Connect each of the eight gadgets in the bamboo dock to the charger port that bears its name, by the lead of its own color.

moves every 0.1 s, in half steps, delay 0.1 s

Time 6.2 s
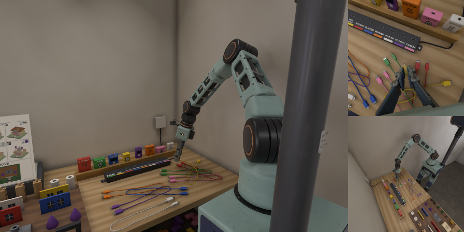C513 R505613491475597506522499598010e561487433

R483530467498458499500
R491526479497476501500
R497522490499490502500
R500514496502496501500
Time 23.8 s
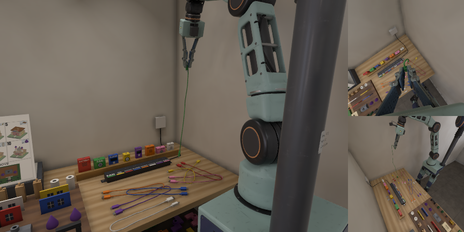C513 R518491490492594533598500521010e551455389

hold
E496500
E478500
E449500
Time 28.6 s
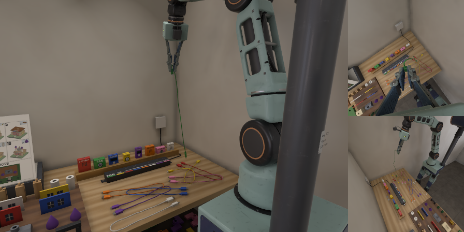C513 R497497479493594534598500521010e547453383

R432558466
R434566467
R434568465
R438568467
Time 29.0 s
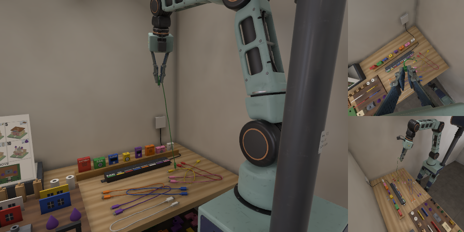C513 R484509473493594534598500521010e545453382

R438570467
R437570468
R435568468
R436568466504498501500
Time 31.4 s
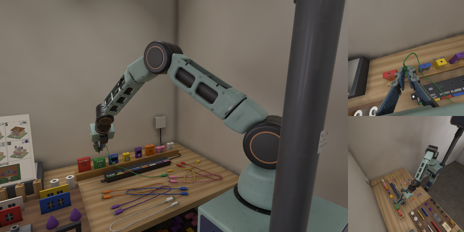C513 R409593482464572559585499552010e494491400

R497518514504500501500
R500510506
hold
hold
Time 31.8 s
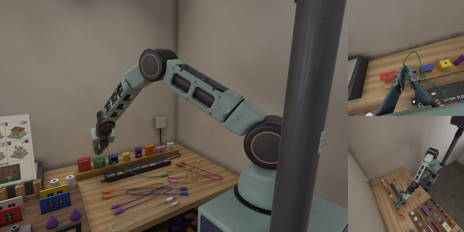C513 R408597484463571560585499553010e490495399

hold
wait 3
R501508503
R501514503
R499516502
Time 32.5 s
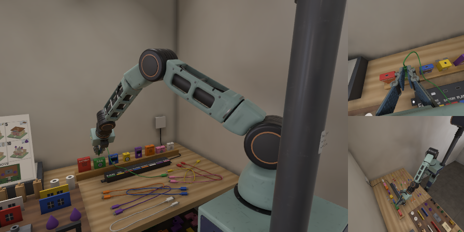C513 R408598484463571560585499553010e490496399

R498514499
R501516498
R501518498
R501516498
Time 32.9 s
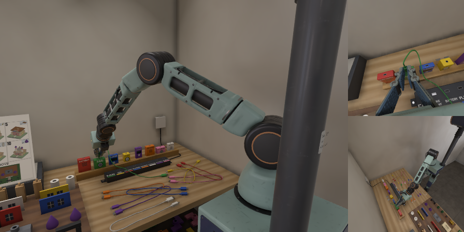C513 R408601485463570560585499553010e488498398

Re501504507
hold
hold
hold
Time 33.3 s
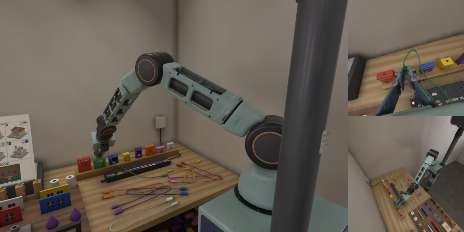C513 R408601485463570561585499553010e488498398

R503526497
R504538495
R504538495
hold
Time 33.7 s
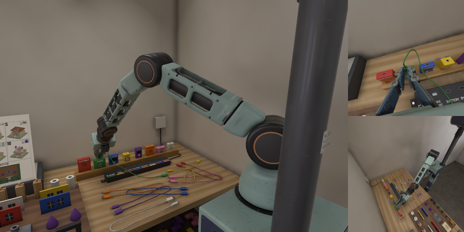C513 R408603485462569561585500553010e485500396

hold
R501514498
R499502502495500496518
R499500502
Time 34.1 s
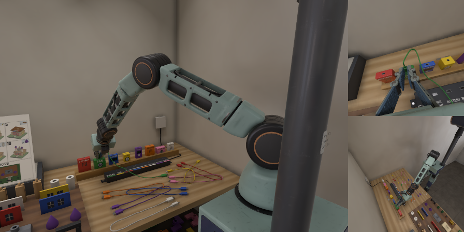C513 R408603485462569561585499553010e486500397

hold
hold
hold
hold
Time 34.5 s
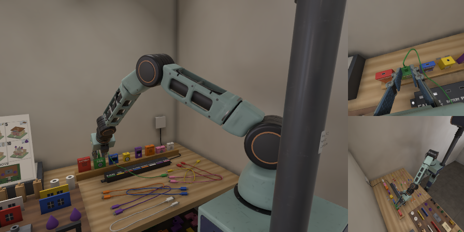C513 R408603485463571560585499553028e488499400

R507486488
R517470474499498497500
R529454466494490487500
R540450464489482474500
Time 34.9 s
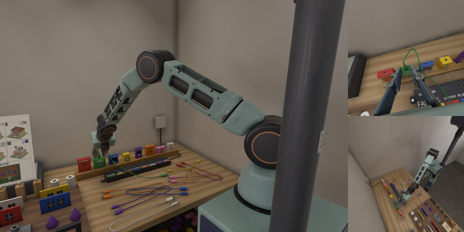C513 R410599481463572559584498554028e492492399

R556450473484472465500
R567458477480466460500
R581468487475464454500
R588480494473460448500
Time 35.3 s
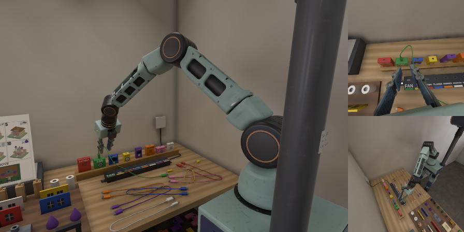C513 R423589475474586543569485571028e511484413

R593494499473458450500
R597506500473458450500
R596516502473460448500
R592526500474460447500
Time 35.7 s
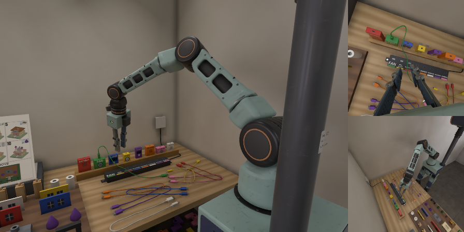C513 R443587475498598522537480591028e516490422

R591536500476460447500
R588546501475460449500
R573550501478464452500
R551552501481470460500
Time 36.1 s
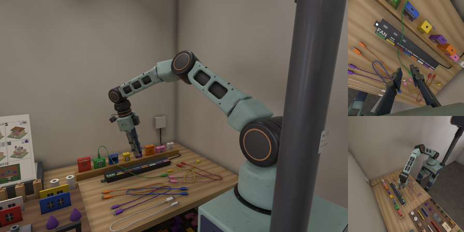C513 R460594475527596509506489599028e512499426

R530544499487480473500e473560509
R518534499493488484500
R510522502499494493500
R502512501500498496500
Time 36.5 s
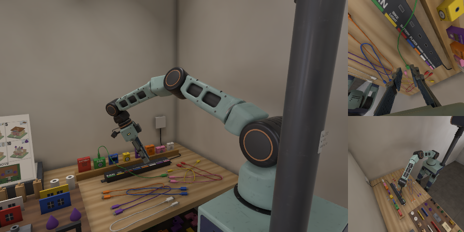C513 R468604475546589506488500599028e506512428

R500506500
hold
hold
R500498500
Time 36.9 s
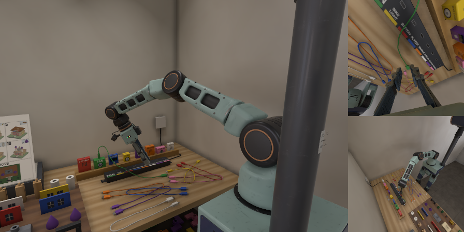C513 R468605475547588506488500599028e505513428

hold
R513506501501496496500
R535518503503492486500
R552532506504488478500
